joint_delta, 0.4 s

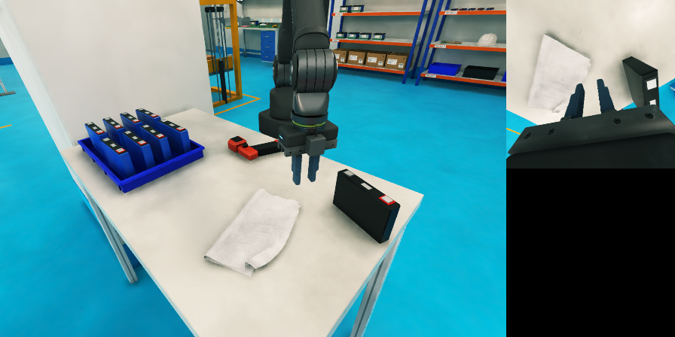R joints -42 35 90 0 55 161, 413 356 103, 0 0 -100, -88 48 0, 26. Camera 814 618 430, -58 -61 -54, -71 70 -4

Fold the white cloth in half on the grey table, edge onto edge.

R502534541496425500500
